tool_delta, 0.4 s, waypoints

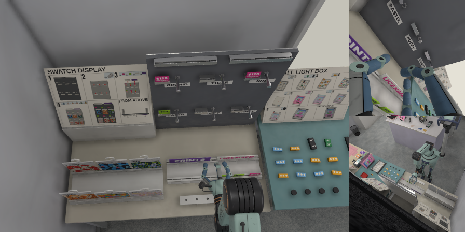R 182 1240 342, -5 18 98, 86 -49 14, 50, tips 0 -49 146, -6 -3 134, -38 22 147. Base. Camera 1425, 0 91 41, 100 0 0

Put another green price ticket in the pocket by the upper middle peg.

R393495494500500500499t500499501i500500500m500500500 B500500500
